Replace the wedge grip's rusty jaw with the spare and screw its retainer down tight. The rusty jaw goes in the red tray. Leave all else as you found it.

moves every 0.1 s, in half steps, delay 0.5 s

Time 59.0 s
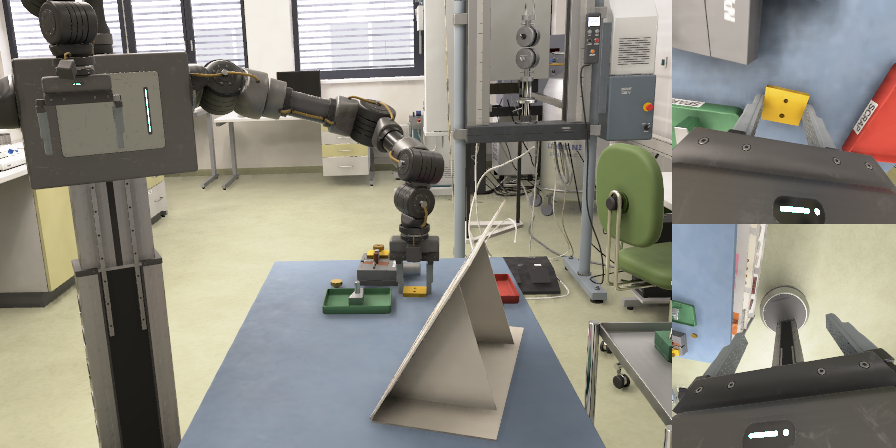C515 R389546553500600500410500457110e330444558 L542646624500600500599500484054e522552675

hold
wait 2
L500496500
L500480500
L500460500
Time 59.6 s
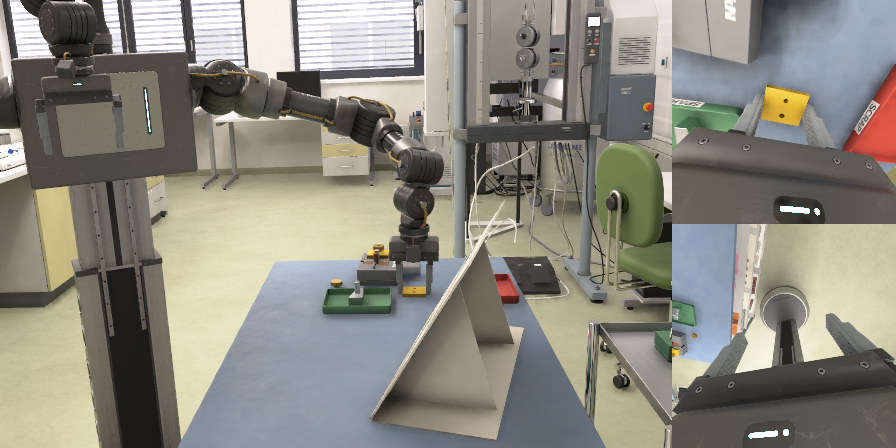C515 R388546553500600500410500457110e330444558 L542646624500600500599500484065e522553675

L500436500
L497420505500500500493
L482422524
L466438548500500500483
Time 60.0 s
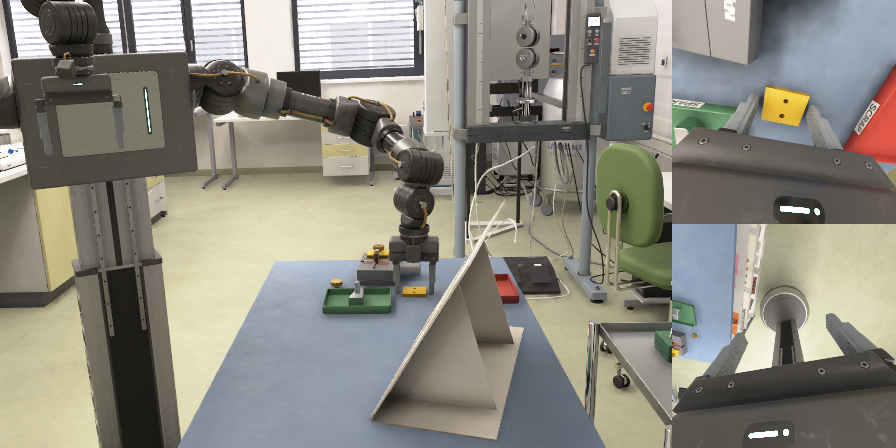C515 R389546553500600500410500457110e330444558 L542645624500600500599500484067e522552676

L453466568
L445488581500500500490
L442500584
L444500579501500502495
